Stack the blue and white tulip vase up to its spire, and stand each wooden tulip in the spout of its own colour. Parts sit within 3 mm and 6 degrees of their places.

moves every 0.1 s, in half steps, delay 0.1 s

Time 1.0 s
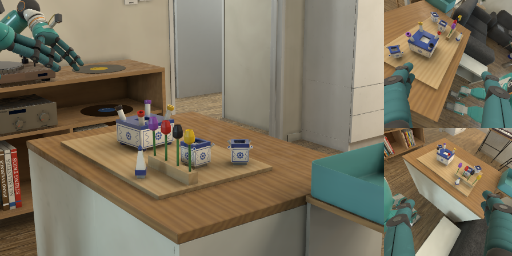C515 R414554564535566567594478473126t500425646i512574647m488574647e365580500 L401571713552562441447469421126t500575645i512426647m488426647e311581753

hold
B502499496
B506495484
B512489469
B517483454
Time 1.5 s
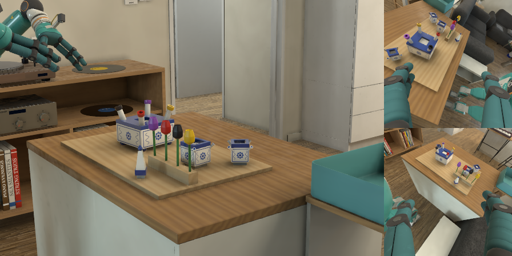C515 R414554561537566565593478470126t500425646i512574647m488574647e364580499 L405571711551561439445469423126t500575645i512426647m488426647e315581754

B521479442
B524476434
B526475429
B526474428
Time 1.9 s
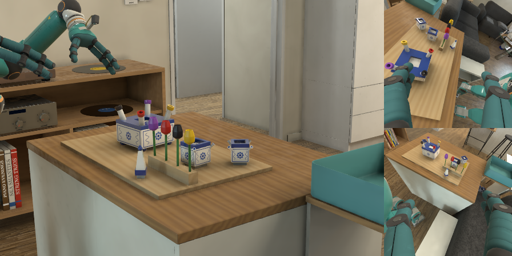C515 R415554543548566558586478454126t500425646i512574647m488574647e356580492 L433571692539562431432469434126t500575645i512426647m488426647e349581751

B525475432
B523478438
B519482447
B514486460
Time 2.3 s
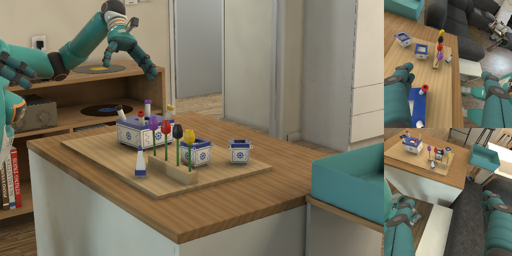C515 R413554523558566547575478438126t500425646i512574647m488574647e344580485 L460571666524562425420469448126t500575645i512426647m488426647e390581740

B509491476
B504497491
hold
hold
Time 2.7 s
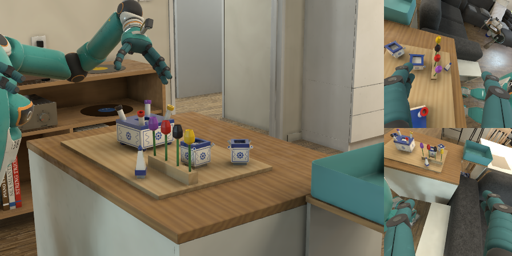C515 R412554518561566544571478433126t500425646i512574647m488574647e339580483 L467571657520562424417469453126t500575645i512426647m488426647e406581734

hold
hold
hold
hold
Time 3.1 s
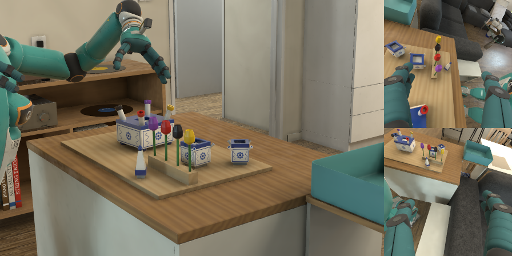C515 R412554518561566544571478433126t500425646i512574647m488574647e339580483 L467571657520562424417469453126t500575645i512426647m488426647e405581734

Lt500499500i500501500m500501500
L507504497504494505500t500491500i500509500m500509500
L514510493508488510500t500488500i500512500m500512500
L522516488509482515500t500489500i500511500m500511500
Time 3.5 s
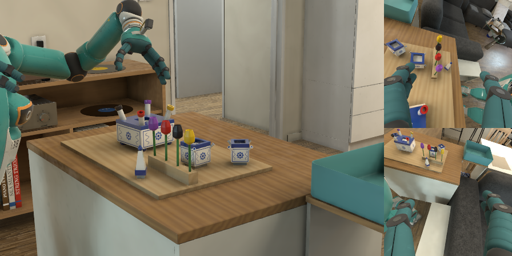C515 R412554518561566544571478433126t500425646i512574647m488574647e339580483 L468572657521563426419468450120t500569646i512432647m488432647e406581734

L526520486511478519500t500492500i500511500m500511500
L526522486515474521500t500494500i500511500m500511500
L526522486518472521500t500494500i500509500m500509500
L526520486516470520500t500494500i500504500m500504500
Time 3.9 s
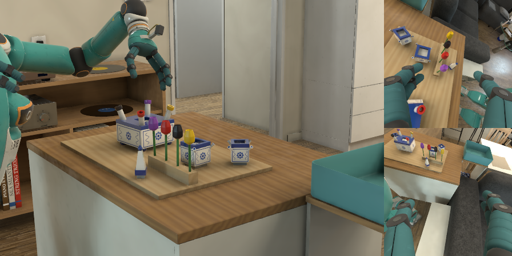C515 R412554518561566544571478433126t500425646i512574647m488574647e339580483 L473577654522573436434462435095t500558646i512446647m488446647e411576731

L526520486514468519500t500495500i500499500m500499500
L526520486515468517500i500506500m500506500
L525518487515468517500t500501500i500502500m500502500
L523518486515468517500t500498500i500502500m500502500
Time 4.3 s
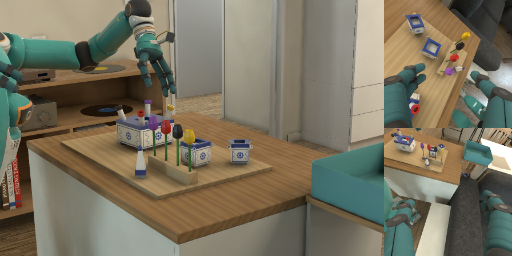C515 R412554518561566544571478433126t500425646i512574647m488574647e339580483 L479581652525583450457463418086t500553646i512450647m488450647e417571726

L523518486515466514500t500485500i500510500m500510500
L523518486514466511500t500497500i500501500m500501500
L523518486514466511500i500497500m500497500
L523518486515466510500t500506499
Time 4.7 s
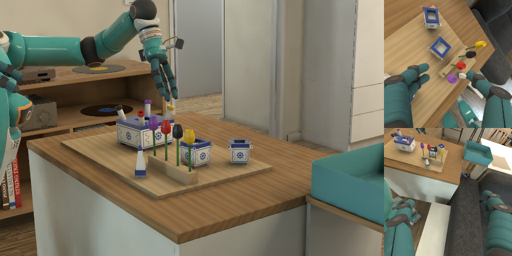C515 R412554518561566544571478433126t500425646i512574647m488574647e339580483 L484585649526590465483469407075t500547646i512455647m488455647e424567720

L523518486515464510500
L523520486515464507500
L523520486513464506500
L525520487514464504500
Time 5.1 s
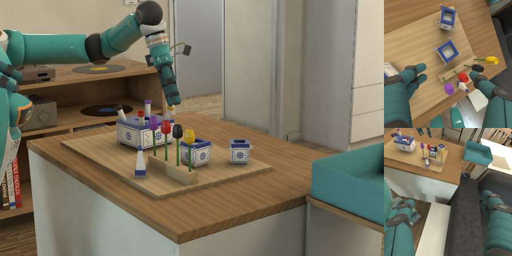C515 R412554518561566544571478433126t500425646i512574647m488574647e339580483 L489590647526595482510479403084t500551645i512450647m488450647e430564711

L525518487514464504500
L524520485515464503500
L524522485514464500500
L527522484514464500500
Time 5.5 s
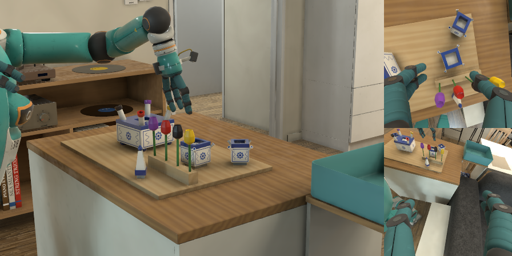C515 R412554518561566544571478433126t500425646i512574647m488574647e339580483 L494594644526597500537490408084t500551645i512450647m488450647e435561701

L526524486516464498500
L526526486514466497500e515484448
L523528486512468496500e513486451
L518530490508478495500
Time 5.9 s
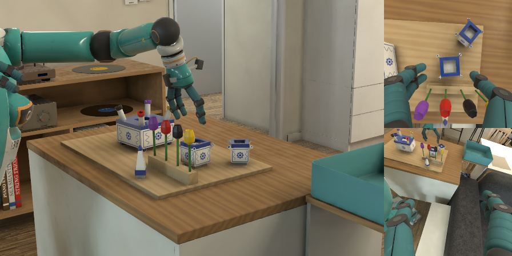C515 R412554518561566544571478433126t500425646i512574647m488574647e339580483 L500599642524596516560499420084t500551645i512450647m488450647e439559689

L508532495504488498500
L503520499
hold
hold
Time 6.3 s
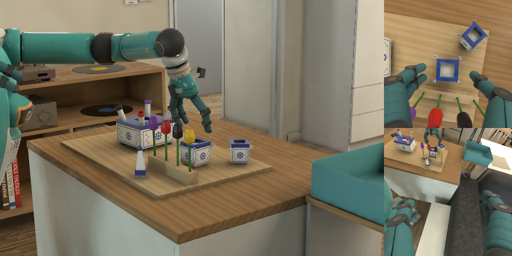C515 R412554518561566544571478433126t500425646i512574647m488574647e339580483 L502604641524595521566500425084t500551645i512450647m488450647e440560684

L500518500t500493500i500503499m500503499
L501536503501500498500i500504499m500504499
L499550502i500505500m500505500
L499552502t500499500i500502500m500502500
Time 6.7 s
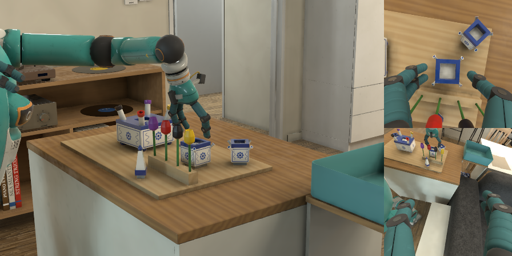C515 R412554518561566544571478433126t500425646i512574647m488574647e339580483 L502610641525594522566500425075t500545645i512453646m488454646e439562685

L500548500t500491500i500508500m500508500
L500536500t500503500i500501500m500501500
L500520500t500501500i500501500m500501500
hold
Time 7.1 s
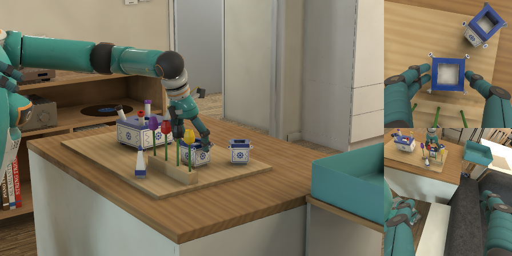C515 R412554518561566544571478433126t500425646i512574647m488574647e339580483 L502619641525594522566500425068t500543645i512458646m488458646e439567685

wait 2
Lt500495500i500505500m500505500
hold
Lt500495500i500505500m500505500
Lt500495500i500505500m500505500
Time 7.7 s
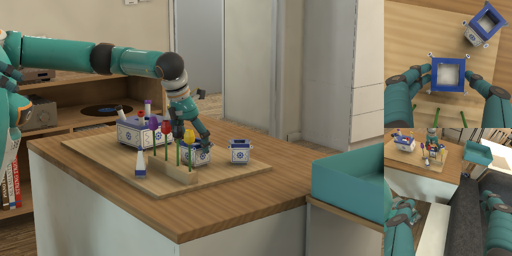C515 R412554518561566544571478433126t500425646i512574647m488574647e339580483 L502619641525594522566500425062t500540645i512461646m488461646e439568685

Lt500495500i500505500m500505500
Lt500495500i500505500m500505500
Li500502500m500502500
Lt500489498i500508499m500508499
Lt500482496i500513498m500513498
Lt500480495i500515497m500515497
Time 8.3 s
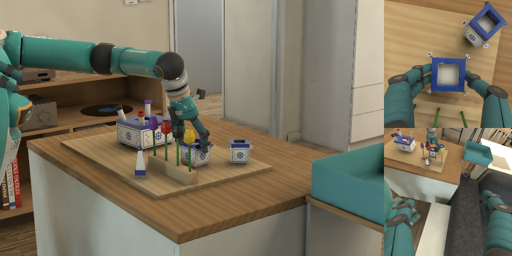C515 R412554518561566544571478433126t500425646i512574647m488574647e339580483 L502619641525594522566500425054t500536646i512465647m488465647e439568685

L498490503t500479495i500517497m500517497
L496472507
L487452520
L471438541
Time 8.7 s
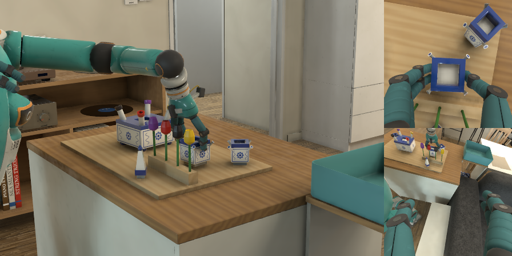C515 R412554518561566544571478433126t500425646i512574647m488574647e339580483 L501615642525594522566500425052t500535645i512466647m488466647e439565688

L458434561e484462573
L453434570e477450580
L449438572e470436580
L449438572e463438576
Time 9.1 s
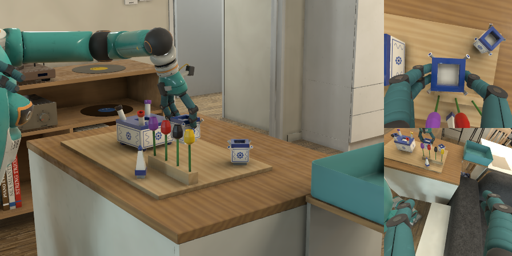C515 R412554518561566544571478433126t500425646i512574647m488574647e339580483 L494603653525594522566499425052t500535645i512466647m488466647e435558700

L449438572e458438573
L449440572e454444568
L451440573501498503500e449454565
L451434573e439442561
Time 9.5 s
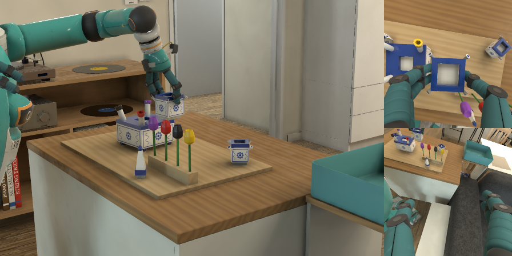C515 R412554518561566544571478433126t500425646i512574647m488574647e339580483 L482590669525594522566499425052t500535645i512466647m488466647e426546717

L449440572e437450557
L448442574e433464557
L450470570e435484553
L456514565
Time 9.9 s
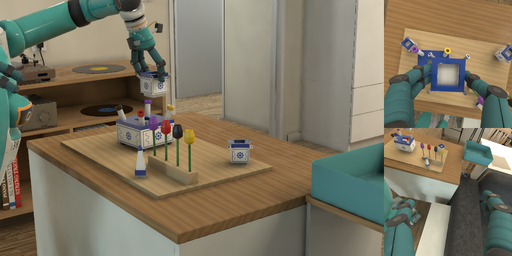C515 R412554518561566544571478433126t500425646i512574647m488574647e339580483 L471577684525594522567500425052t500535645i512466647m488466647e412536729

L468560546
L485580524
L497578505
L498560499
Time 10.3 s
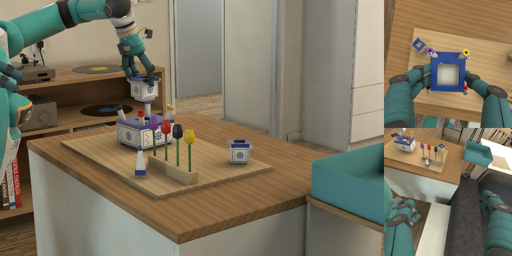C515 R411554518561566544571478433126t500425646i512574647m488574647e339580483 L464587694525594522567500425052t500535645i512466647m488466647e402540738

L498536499
hold
L501502498
hold
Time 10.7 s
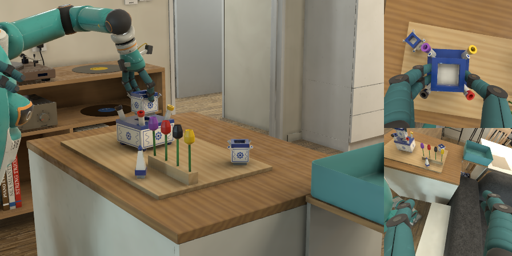C515 R412554518561566544571478433126t500425646i512574647m488574647e339580483 L464596694524594522567500426052t500535645i512466647m488466647e403543739

hold
L498508499
L498516499498498499500
L498520499
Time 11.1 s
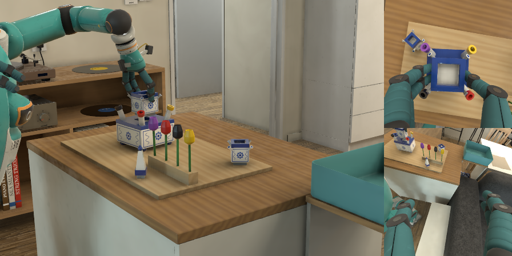C515 R412554518561566544571478433126t500425646i512574647m488574647e339580483 L464596694524594522567500426052t500535645i512466647m488466647e403544739

L500518500
L501516498
L500514500
L500510500
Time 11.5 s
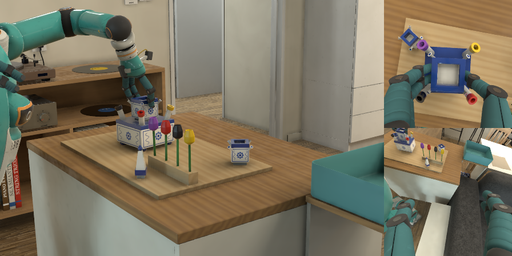C515 R412554518561566544571478433126t500425646i512574647m488574647e339580483 L464600694525594522567499426052t500535645i512466647m488466647e403546739

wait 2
Lt500484497i500513498m500513498
L500498500t500495499i500504499m500504499
Lt500501500i500499500m500499500
L501494498t500502500i500498500m500498500
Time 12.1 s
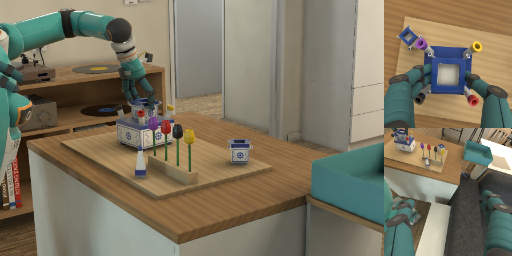C515 R412554518561566544571478433126t500425646i512574647m488574647e339580483 L464602694524594522567500426054t500536645i512465647m488465647e403546739

L500480500t500503500i500497500m500497500
L501464498t500504500i500496500m500496500
L513444491500506500500t500509500i500491500m500491500e505472492
L529434481500514500500
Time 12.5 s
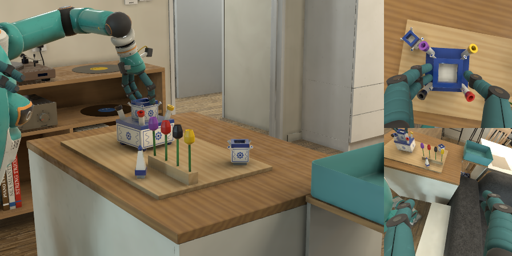C515 R412554518561566544571478433126t500425646i512574647m488574647e339580483 L464596694525594521567499426062t500540646i512461647m488461647e403545739

L554454461500520500500i500495500m500495500
L573486445499524502500
L585510438500526500500
L585518438499526497500
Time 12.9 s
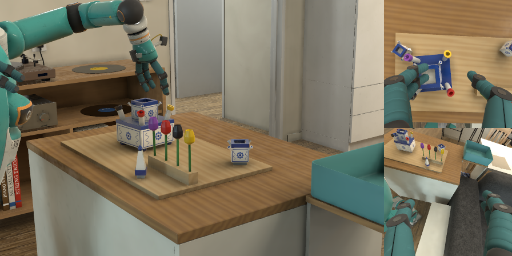C515 R412554518561566544571478433126t500425646i512574647m488574647e339580483 L477589685527595517555499416075t500546645i512455647m488455647e411542732

L584524440499528497500
L584524440499530497500
L585526438499530497500
L585526438500530496500
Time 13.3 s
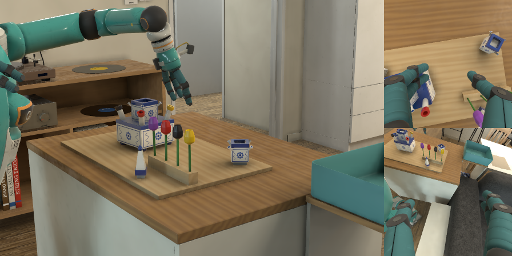C515 R412554518561566544571478433126t500425646i512574647m488574647e339580483 L496593671531595510536498407075t500547645i512455647m488455647e424546719

L582524439500528496500
L582524439502528494500
L585524438502528494500
L584526440502526494500
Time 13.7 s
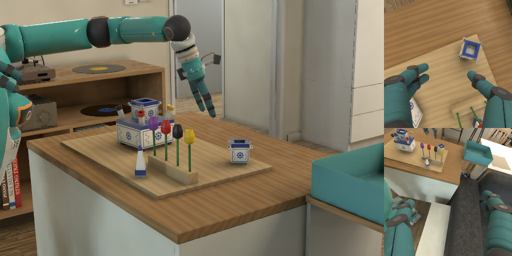C515 R412554518561566544571478433126t500425646i512574647m488574647e339580483 L514599658535594504515499401075t500547645i512455647m488455647e434550703

L580526442500522496500
L571528448500520496500
L549530465500514496500
L524532485500506496500
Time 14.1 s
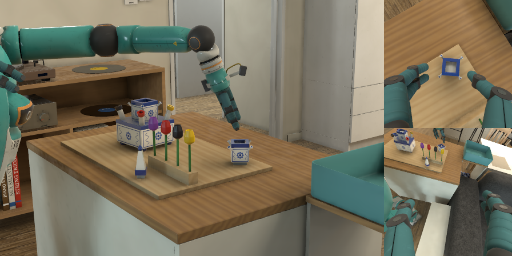C515 R412554518561566544571478433126t500425646i512574647m488574647e339580483 L530605646537593499499499400075t500547645i512455647m488455647e440554681

L509522497
hold
hold
L500500500
L500502500t500497500i500503500m500503500
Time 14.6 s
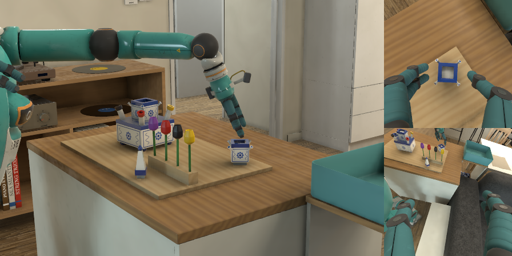C515 R412554518561566544571478433126t500425646i512574647m488574647e339580483 L532608645539592498498499400075t500547645i512455647m488455647e441556675

L500514500t500495500i500505500m500505500
L500526500t500495500
L500540500t500495500i500505500m500505500
L500546500t500496500
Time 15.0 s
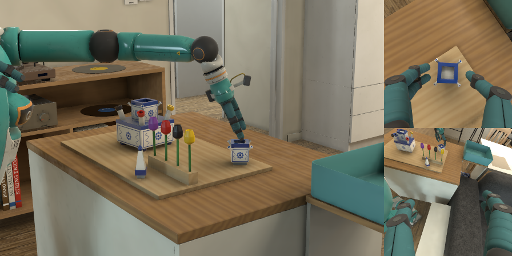C515 R412554518561566544571478433126t500425646i512574647m488574647e339580483 L532611645539592498498499400067t500543645i512459647m488459647e441557676

L500542500t500498500
L500530500t500495499i500504499m500504499
L499518502t500499500i500501500m500501500
L500506500t500501500
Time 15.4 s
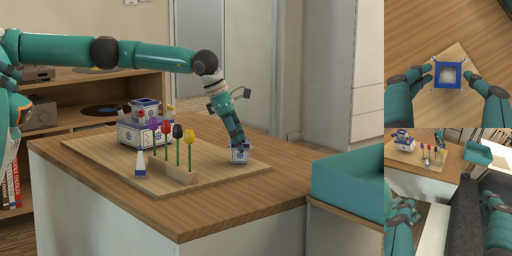C515 R412554518561566544571478433126t500425646i512574647m488574647e339580483 L532619645539592498498499400059t500538645i512462647m488462647e440562675

Li500499500m500499500
hold
Lt500497500i500503500m500503500
Lt500495500i500505500m500505500
Lm500505500
Lt500495500i500505500m500505500
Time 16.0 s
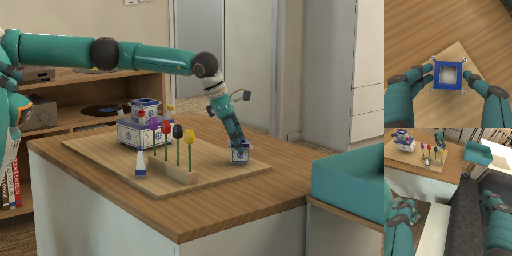C515 R412554518561566544571478433126t500425646i512574647m488574647e339580483 L532620645539592498498499400055t500537645i512465647m488465647e440562675

Lt500495500i500505500m500505500
Lt500495500i500505500m500505500
Lt500500501i500505500m500501500
Lt500494499i500504499m500504499
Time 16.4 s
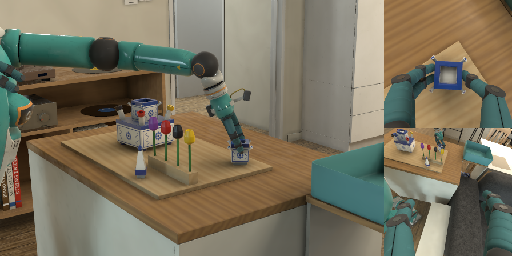C515 R412554518561566544571478433126t500425646i512574647m488574647e339580483 L532620645539592498498499400045t500532646i512470647m488469647e440562675

Lt500487497i500508498m500509498
Lt500481494i500512497m500513497
L500498500i500513497m500513497
L495482504t500482495i500515497m500515497
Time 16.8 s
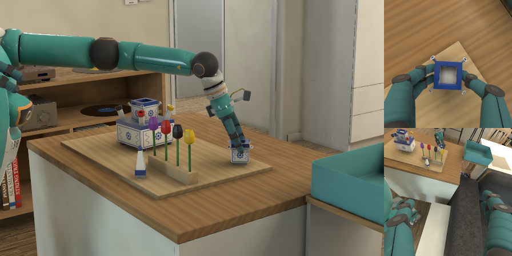C515 R412554518561566544571478433126t500425646i512574647m488574647e339580483 L532620645539592498498499400043t500530645i512470647m488470646e440562675

L489464510500496500500
L469450525500490500500
L445446541499484502500
L429446554499480502500
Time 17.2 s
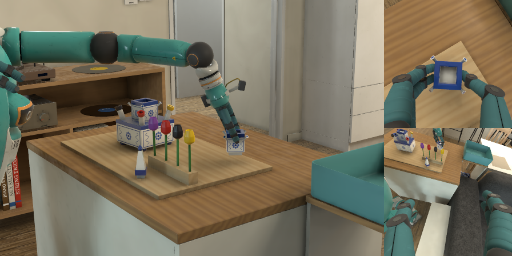C515 R412554518561566544571478433126t500425646i512574647m488574647e339580483 L527612649539592501503499400043t500530645i512471647m488470647e440559682

L424448556498476503500
L421450556500474504500
L421450556501474503500
L422452559499474502500
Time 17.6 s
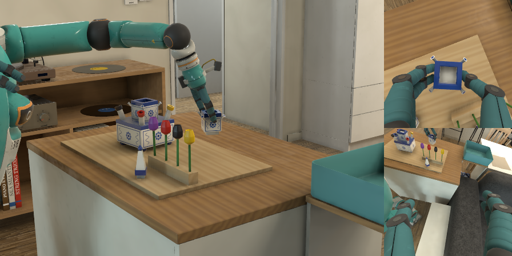C515 R412554518561566544571478433126t500425646i512574647m488574647e339580483 L511601661537593507520499402043t500530645i512471647m488470647e434552703

L422450559499472502500
L422450559501472503500
L423450557501472503500
L423450557499472502500
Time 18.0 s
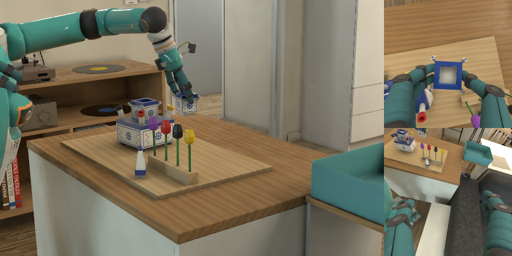C515 R412554518561566544571478433126t500425646i512574647m488574647e339580483 L494591673535593514539499408043t500530645i512471647m488470647e425545718

L423450557500472500500
L423452557503474499500
L421454556503476499500
L423470557500476500500e437476545
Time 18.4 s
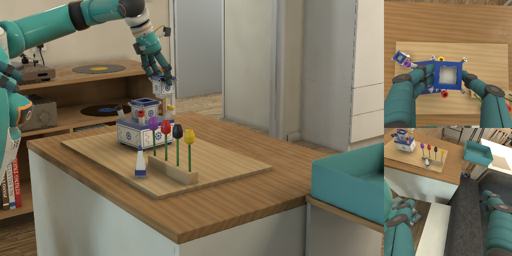C515 R412554518561566544571478433126t500425646i512574647m488574647e339580483 L477581685532592521556499417043t500530645i512471647m488470647e414540729

L428490553500480500500e437482543
L451514535500486500500
L479530515500492500500
L496524502
